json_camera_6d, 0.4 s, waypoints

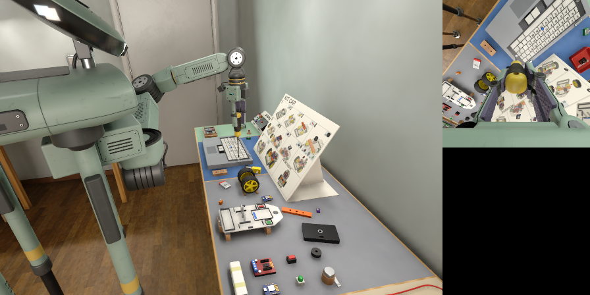R 67 -110 1012, 5 90 44, 55 -39 74, 31. Base. Camera 555, -5 -90 -44
{"arm": {"position": [0.067, -0.110, 1.012], "rotation": [-0.834, -0.209, 0.511, 0.550, -0.392, 0.738], "gripper": 0.031}, "base": [0.000, 0.000, 0.000]}

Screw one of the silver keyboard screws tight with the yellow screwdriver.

{"arm": {"position": [0.067, -0.101, 1.017], "rotation": [-0.834, -0.209, 0.511, 0.550, -0.392, 0.737], "gripper": 0.022}, "base": [0.000, 0.000, 0.000]}
